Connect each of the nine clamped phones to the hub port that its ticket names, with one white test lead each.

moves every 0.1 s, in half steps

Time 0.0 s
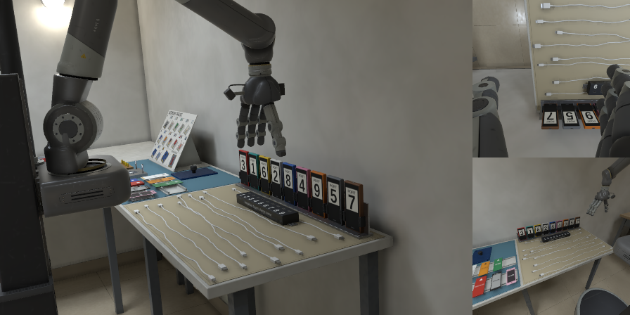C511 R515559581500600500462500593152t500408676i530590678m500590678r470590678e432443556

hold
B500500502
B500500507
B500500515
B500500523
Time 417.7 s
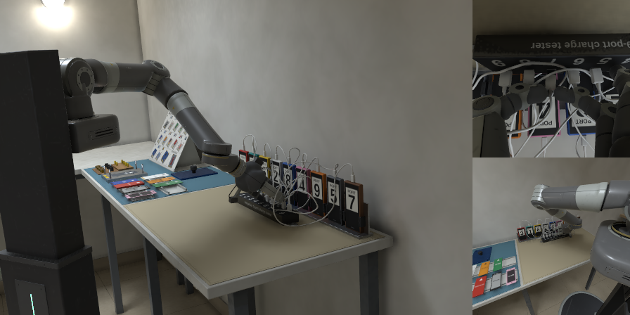C511 R527619661566565538456492590008t500483659i530593677m500514661r470594676e428515695

Rt500509495i500501499m500486492
Rt500508496m500488494
Rm500487493
R500502502t500509495m500485492
R500504502500500502500t500510494m500484491
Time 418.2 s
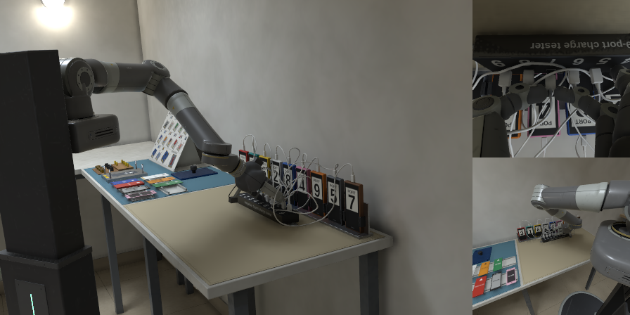C511 R526619661565566538456492590008t500483659i530594676m500514661r470594676e428515695

R500502502496500508500t500511493m500482489
R502502502491500514500t500512493m500481488
R502500504485500519500t500509495i500499501m500485492
R502500504481500525500t500508496m500488494r500499500
R502500504481500527500t500509495m500486492
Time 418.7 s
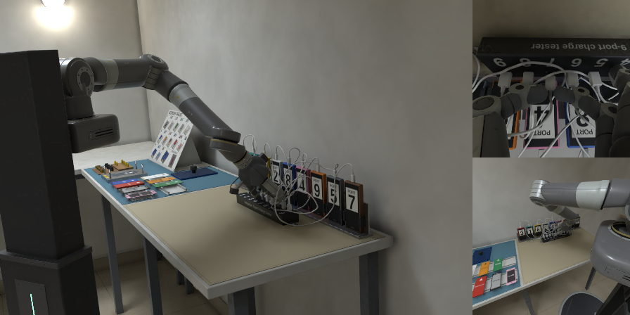C511 R526619662553580529457496590008t500483659i530594677m500514661r470593677e427510695

R502500504481500527500t500510494m500484491r500501500
R502500504479500525500t500511494i500501500m500483490e502482498
R502500504479500525500t500512493m500481489
R502500504479500527500t500513492m500479487
R504500504479500527500
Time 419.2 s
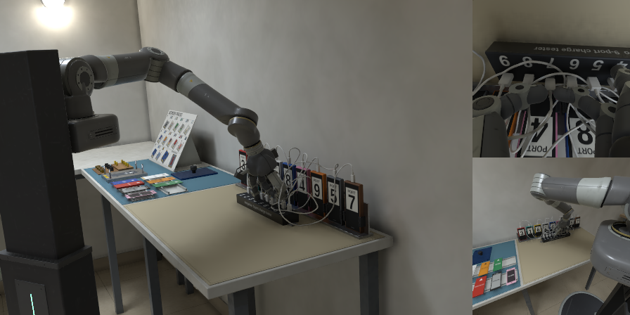C511 R526619662531594513457502590008t500482659i530595677m500513661r470595676e429504694

R504502504481500527500e521506489
R502502502483500527500
R502504502484500529500
R502504502487500527500
R500504500491500518500
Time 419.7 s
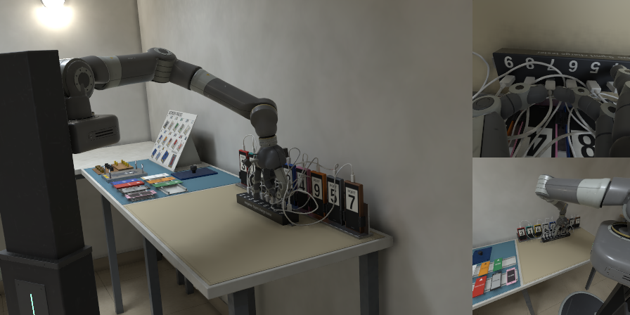C511 R527619662508600499457505590008t500482659i530595677m500513661r470595676e436505690

hold
hold
R498510500500500502500t500515490i500500499m500477485
R498514500t500518489m500473482
R496516500504500502500t500518488m500473481
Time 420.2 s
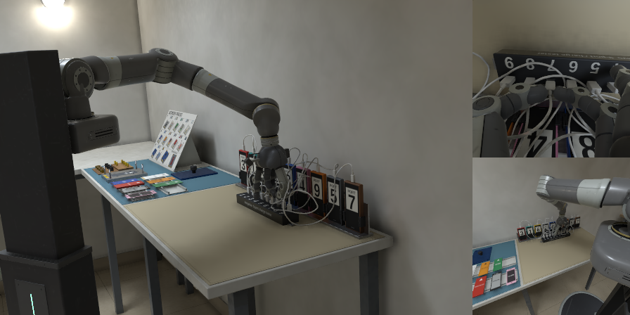C511 R527619662507600498457505590008t500482659i530594676m500513661r470595676e438506689

R494518500506500504500
R494522500508500506500
R496524500508500506500
hold
R494522502
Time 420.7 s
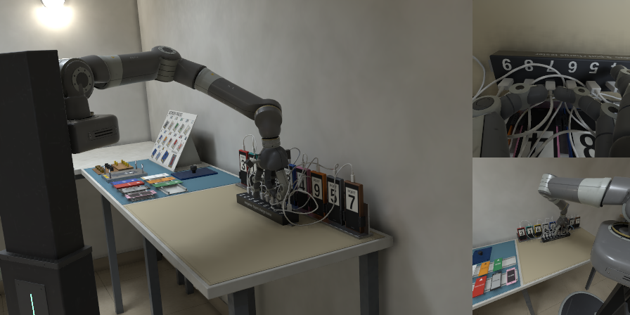C511 R527619662505600503457499590008t500483659i530595676m500514661r470595676e441504687

hold
hold
R496512502506498504500t500521486m500468476
R496504502508498506500t500522485m500467475
R494500502506500506500m500466474
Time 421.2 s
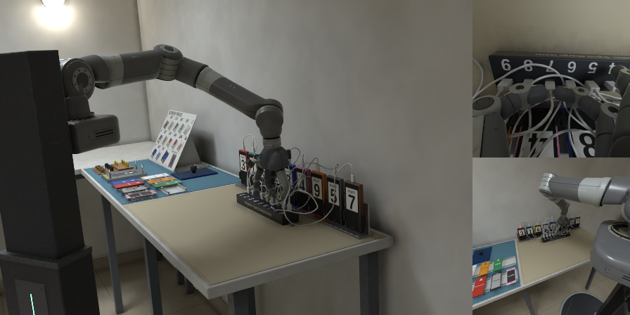C511 R527619662503600506456496590008t500483659i530595676m500514662r470595676e442503686

R492498502
R492502502t500522485
R496510502
R496516502
R496520502
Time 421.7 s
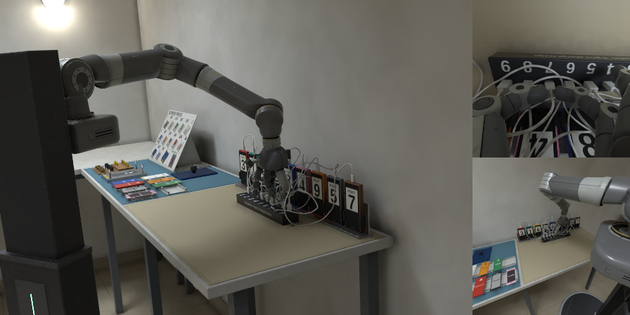C511 R526619662502600507457495590008t500483659i530595676m500514662r470595676e442503686

R496524502
R496528502
R496532502
R496534502
R498534502
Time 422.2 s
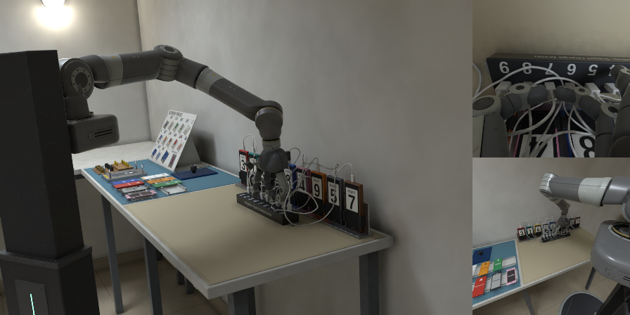C511 R526620662503600507456495590008t500483658i530595676m500514662r470595676e443504685

R498528504
R498524504
R496518504
R496514502
R496510502
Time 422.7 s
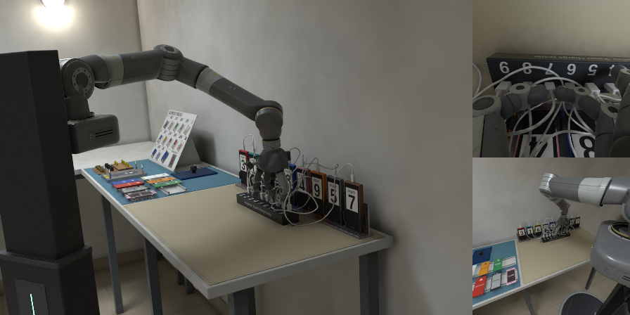C511 R526620662503600506456495590008t500483658i530595676m500514662r470595676e443504686

R496508502
hold
hold
R496504502t500520487i500503499m500468476r500502498
R496498502t500510493i500514493m500482487r500514492
R496494502t500498498i500518490m500500495r500517491
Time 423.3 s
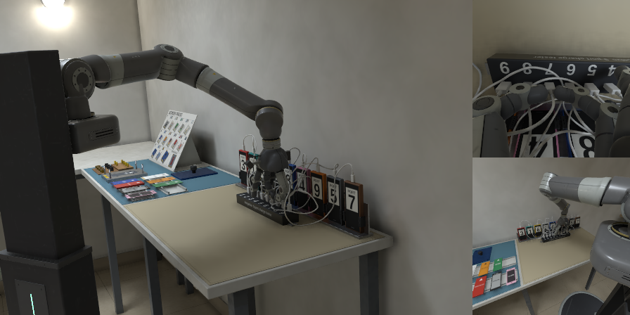C511 R526620662502600506456495590007t500483658i530602672m500513662r470602673e442503686

R498488502t500494499i500522486m500507497r500523486
R500478502t500491501i500519487m500514502r500518487e496490502
R500466498i500512491m500510503
R500452498t500497501i500506495m500503501r500506495
R498440498r500505496
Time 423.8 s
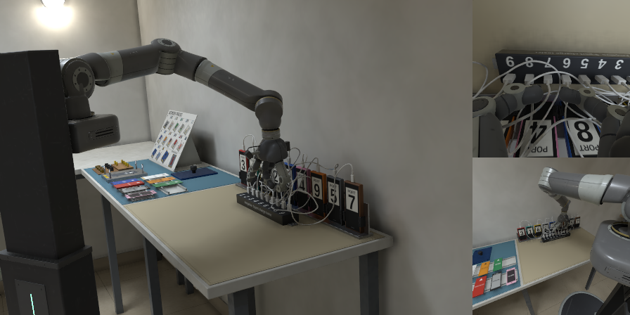C511 R526610662502600507456494590021t500477658i530624658m500521660r470622659e441498686

R498428498
R500418498r500501499
R498412496r500501499e484452499
R498410496
R492424496r500502498
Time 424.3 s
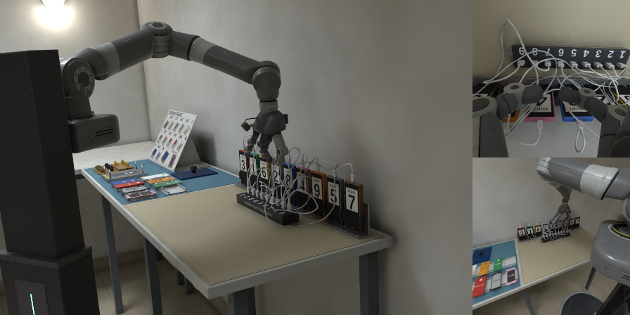C511 R525587661502600507456494590021t500477658i530624657m500521660r470623659e437484686

R488442493
R486464491
R488482493
R492494498r500503497
hold
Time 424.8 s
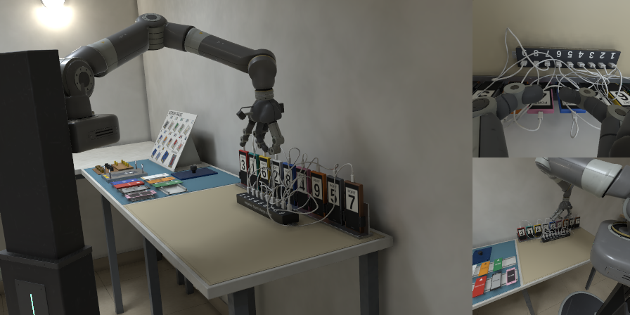C511 R522580660502600507456494590021t500477658i530625657m500521660r470623659e433477686

hold
hold
R500484498t500492500m500509500
R494464498t500491500m500510500
R480442491
R463432482
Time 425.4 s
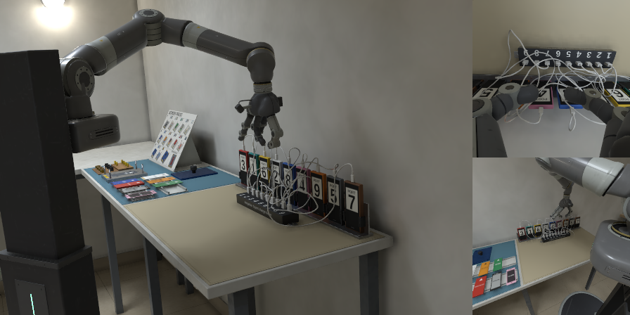C511 R520573659502600507457494590036t500469658i530624657m500529660r470622659e431473685

R434434466e444450505
R406444453e429450508
R402462453t500499500e432458506
R412480457e444470505
R432494466e458482504
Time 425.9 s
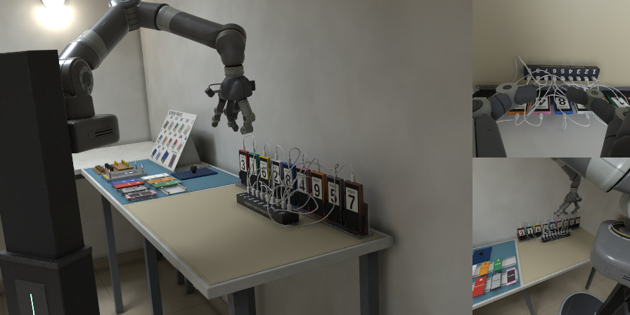C511 R500560649502600508456494590040t500468658i530625657m500530660r470622659e413460687

R449500473e470488502
R465500482e482494503
R479500489
R490500495
hold
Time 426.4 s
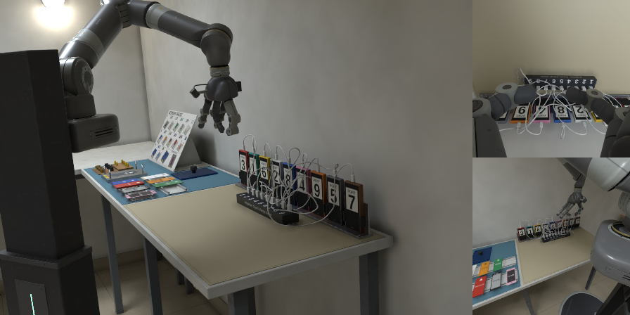C511 R489560644502600507456494590040t500467658i530625657m500531660r470622659e408458687

hold
hold
hold
hold
hold
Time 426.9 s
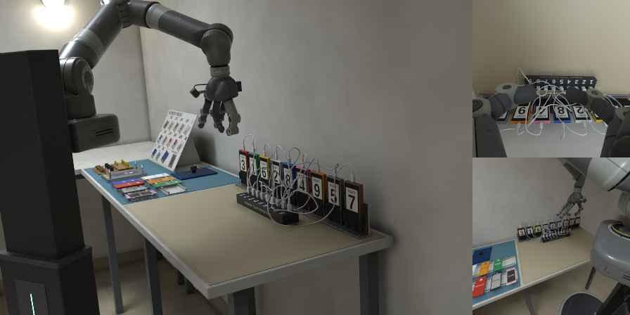C511 R489560644501600507456494590040t500467658i530625657m500531660r470622659e408458687

hold
hold
hold
hold
hold
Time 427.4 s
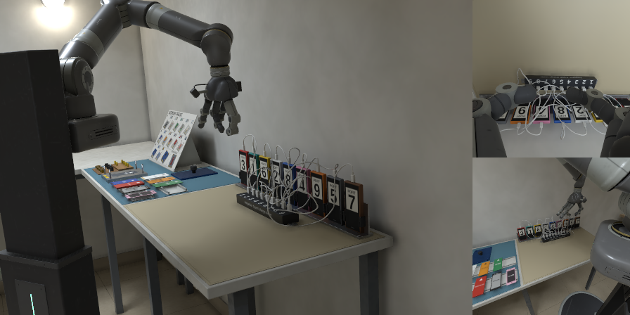C511 R489560644501600507456494590040t500467658i530625657m500531660r470622659e408458687

done
